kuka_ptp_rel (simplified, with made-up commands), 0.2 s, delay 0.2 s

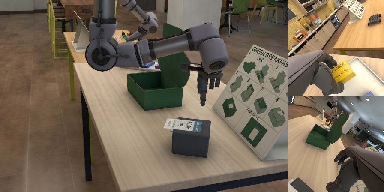R joints -10 1 116 49 -97 -75, 324 -133 943, 2 17 -98, 8 98 18, 62, tips 15 8 125, 24 85 126, 5 85 126, -11 40 66, -27 37 59. L joints -29 54 61 43 -74 142, 36 757 875, 0 1 -100, 93 -36 0, 42, tips 15 -17 124, 23 -75 125, 5 -74 125, -12 -42 56, -28 -40 51. Torso joints 628. Base. Camera 166 -1214 1345, -3 94 -35, 100 4 1

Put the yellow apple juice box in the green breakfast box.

R: PTP_REL {A1 -0.05, A2 0.11, A3 0.09, A4 0.08, A5 -0.01, A6 0.07}
R: GRIP(62.4)
L: PTP_REL {A1 -11.50, A2 8.81, A3 5.68, A4 9.00, A5 6.35, A6 5.90}
L: GRIP(27.5)
